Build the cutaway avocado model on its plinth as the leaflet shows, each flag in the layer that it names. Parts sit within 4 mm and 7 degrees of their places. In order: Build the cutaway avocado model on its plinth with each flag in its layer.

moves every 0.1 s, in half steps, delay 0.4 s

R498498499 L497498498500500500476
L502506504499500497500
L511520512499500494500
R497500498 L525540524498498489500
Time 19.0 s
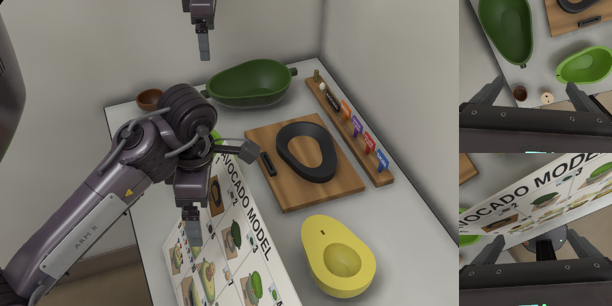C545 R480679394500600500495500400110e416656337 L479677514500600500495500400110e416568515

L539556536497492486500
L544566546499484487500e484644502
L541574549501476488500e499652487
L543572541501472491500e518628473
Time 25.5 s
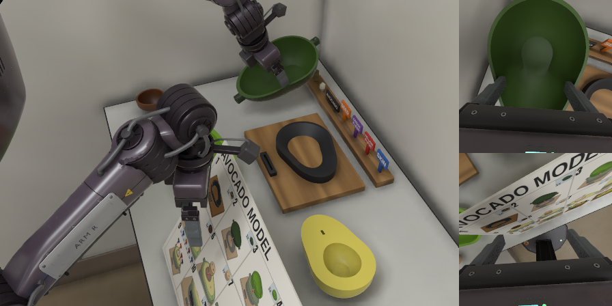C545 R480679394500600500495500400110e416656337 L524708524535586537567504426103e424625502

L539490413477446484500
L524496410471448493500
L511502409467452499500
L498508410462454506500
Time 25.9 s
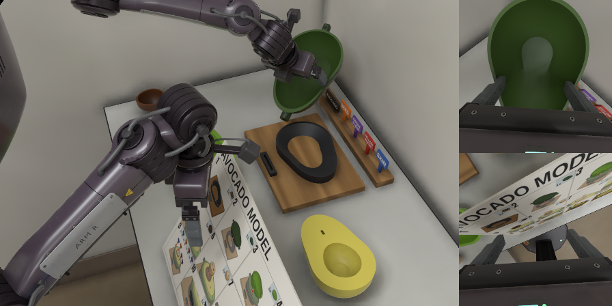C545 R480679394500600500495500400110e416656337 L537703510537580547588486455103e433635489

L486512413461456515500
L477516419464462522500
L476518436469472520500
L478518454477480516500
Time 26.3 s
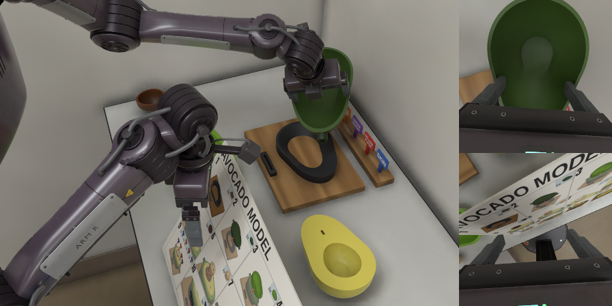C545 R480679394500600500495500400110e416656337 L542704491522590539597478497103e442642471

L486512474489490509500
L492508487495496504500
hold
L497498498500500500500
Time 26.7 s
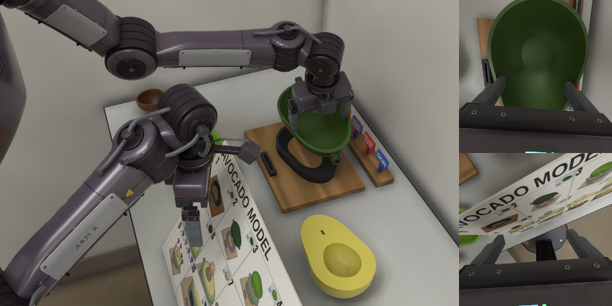C545 R480679394500600500495500400110e416656337 L538708475500599517596495527103e449642458

L498496499
hold
hold
hold
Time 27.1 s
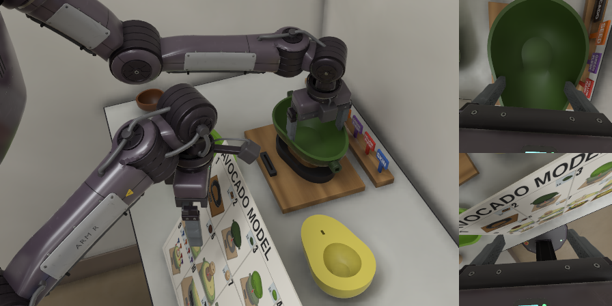C545 R480679394500600500495500400110e416656337 L537710473496599513595500531103e450642457

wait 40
L497498498
L497508498502500501500
L497518498503500502500
L498522499e516486508
L497522498e514488507
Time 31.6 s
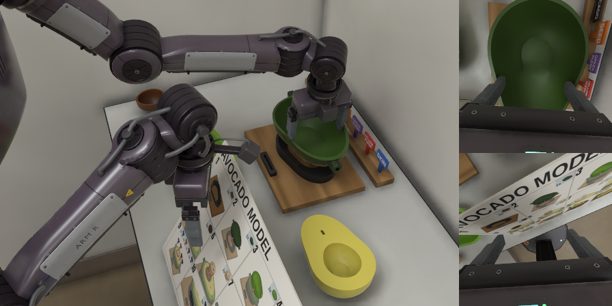C545 R480679394500600500495500400110e416656337 L537711473496599513595500530103e450642457

L497518498
L497512498
L497504498
hold
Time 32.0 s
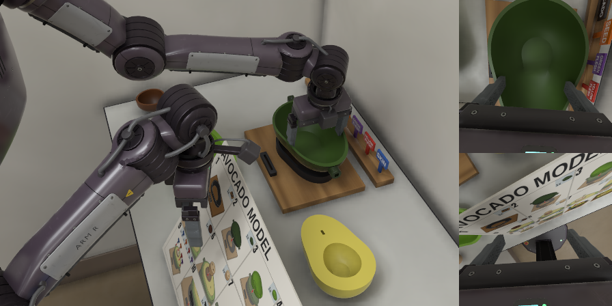C545 R480679394500600500495500400110e416656337 L537716473495599514595500531103e452640458

hold
L498500499500500500490
L498500499500500500490
L498500499500500500490
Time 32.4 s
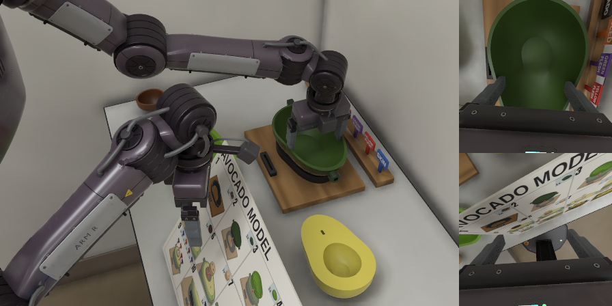C545 R479679394500600500495500400110e416656337 L537717473495599514595500531103e453640458

hold
L497500498500500500493
hold
hold
L497498498
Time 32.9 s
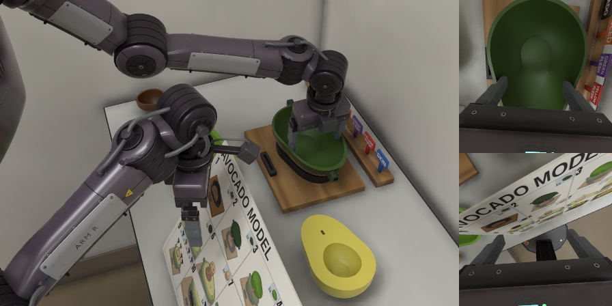C545 R480679394500600500495500400110e417656337 L537718473495599514595500531093e453640458

hold
hold
hold
hold
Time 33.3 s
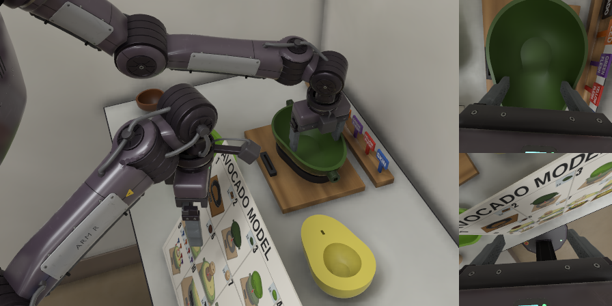C545 R480679394500600500495500400110e417656337 L537718473495599514595500531090e453640458

L497488498
L497478498
L497472498
L497470498
L497468498
L497468498
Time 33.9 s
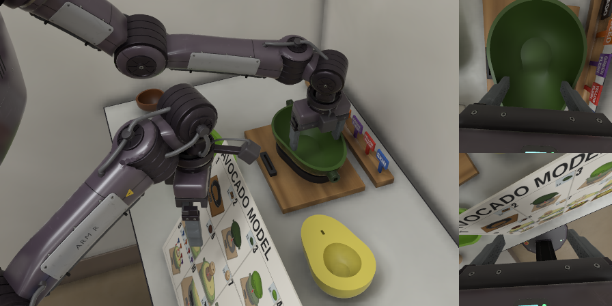C545 R480679394500600500495500400110e417656337 L537716473495599514595500531090e452640458

L498474499
L498482499
L497490498
hold
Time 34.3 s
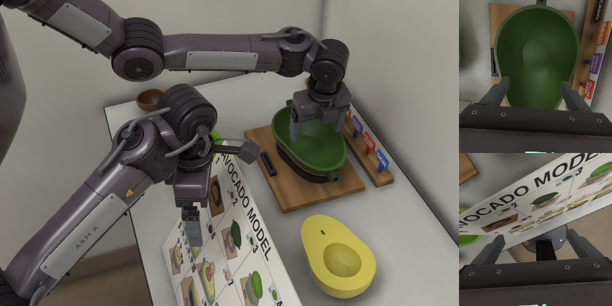C545 R480679394500600500495500400110e417656337 L537709473495599514595500531090e451641458

hold
hold
L500496500501502498500
L504490505504508498500
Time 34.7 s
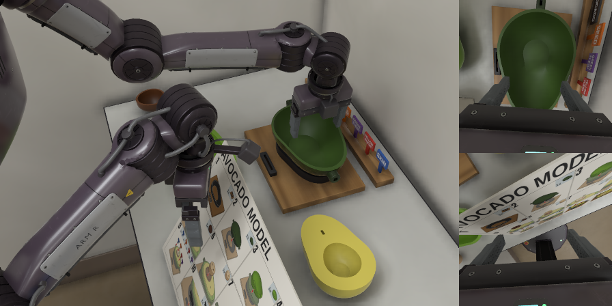C545 R480679394500600500495500400110e417656337 L537707473495599514595500531090e451642458

L509482516509518497500
L518474524513532494500
L523466530519546493500
L528458533525558495500
L529456532532570500500
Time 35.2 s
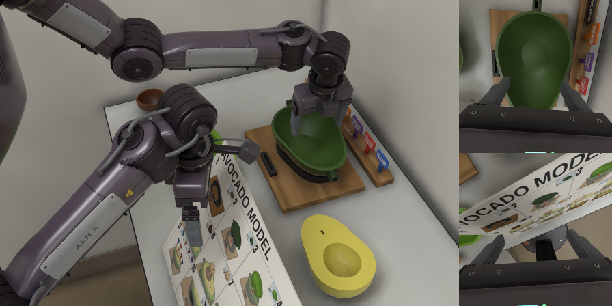C545 R480679394500600500495500400110e417656337 L538705475498598518597498524090e450641459

L528456526538582504500e495482547
L521462519541592511500e488482550
L516468506542598516500e488476554
L522462471540608512500e490466561
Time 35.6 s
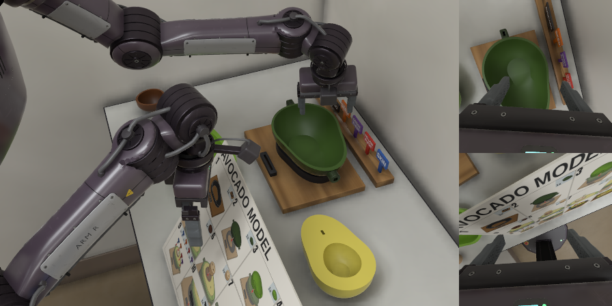C545 R480679394500600500495500400110e417656337 L545697482512593534598495480090e450639468

L512464431533618512500e489456567
L475486408527622521500e486452568
L425520407524618533500e481450564
L380546420520610542500e477450559
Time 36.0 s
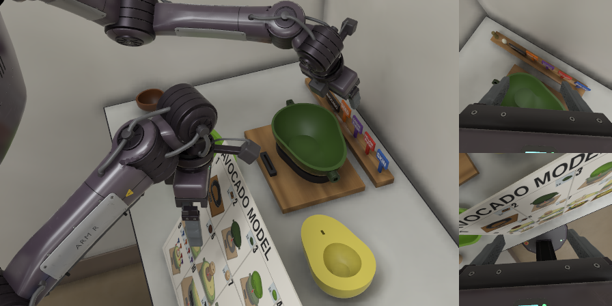C545 R480679394500600500495500400110e416656337 L551689480539582542546522414090e446634480

L344558441515600549500e474450553
L321560465512588554500e474454545
L314552486509574554500e477458538
L321538501504560551500e477464530
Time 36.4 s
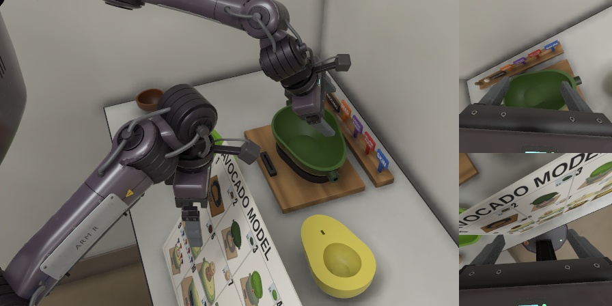C545 R480679394500600500495500400110e416656337 L536693463546586521467538414090e441623495

L341524507502546544500e483468522
L373514509502534537500e490476515
L413504507499522526500
L455500503500510514500
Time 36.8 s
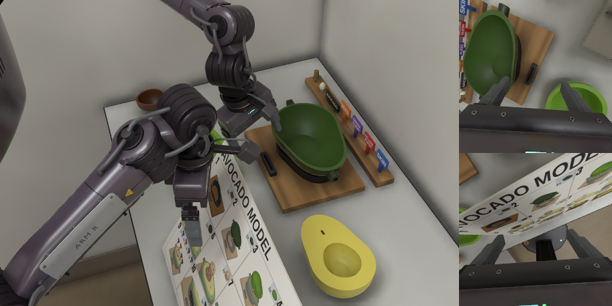C545 R479679394500600500495500400110e416656337 L497705460517598508414519452090e435613505

L483498500
hold
hold
hold
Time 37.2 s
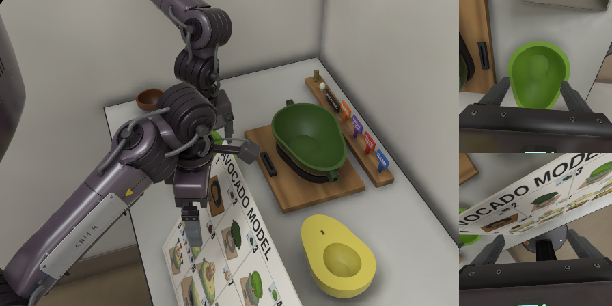C545 R479679394500600500495500400110e416656337 L476707462498600507405500469090e432609507

hold
hold
L501500498
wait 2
L498518499498502499496
L498538499
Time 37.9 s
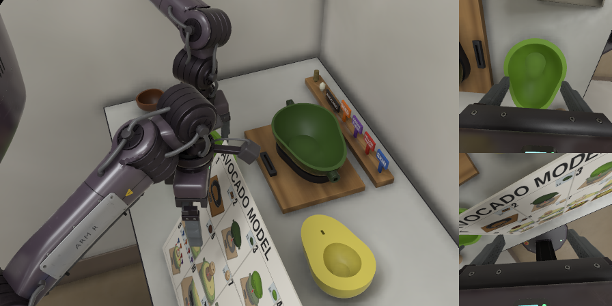C545 R480679394500600500495500400110e416656337 L476707462498600507405500469090e432609507

L498552499
L499556497
L498546499
L498528499500500500525
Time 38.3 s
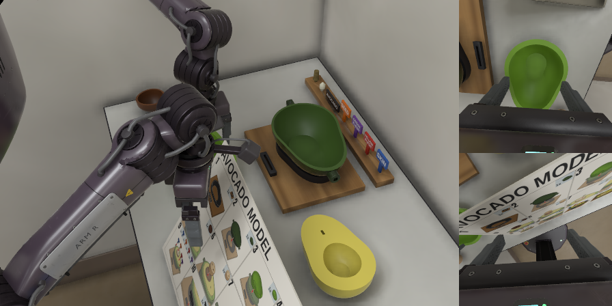C545 R480679394500600500495500400110e416656337 L476710462498600506405500469090e432610507

L497514498
hold
hold
hold
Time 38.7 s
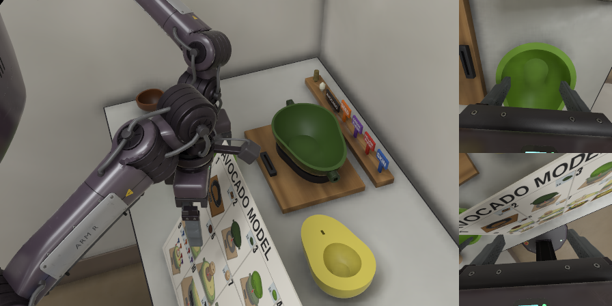C545 R480679394500600500495500400110e417656337 L476721462498600506405500470086e433615504

hold
L498498499
hold
hold
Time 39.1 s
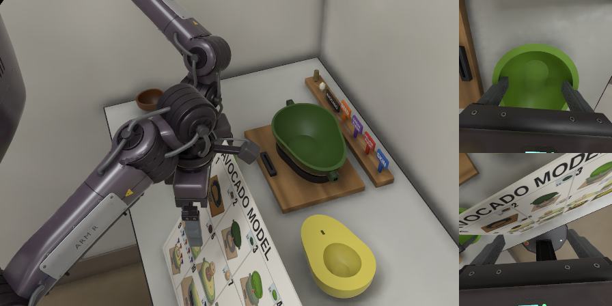C545 R479679394500600500495500400110e416656337 L476722462498600506405500469098e433615504

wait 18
L499480497501502498500
L503464499503506495500
L512458503510516485500
L522460507517528475500
L531458511526536469500
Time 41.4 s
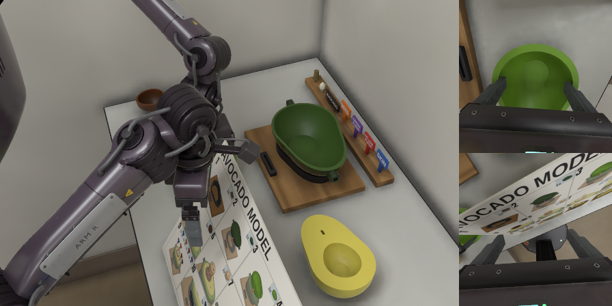C545 R480679394500600500495500400110e416656337 L476722462498600506405500470101e433615504

L539458514534540467500
L543458515539542471500
L543458515542544477500
L544458517544544484500
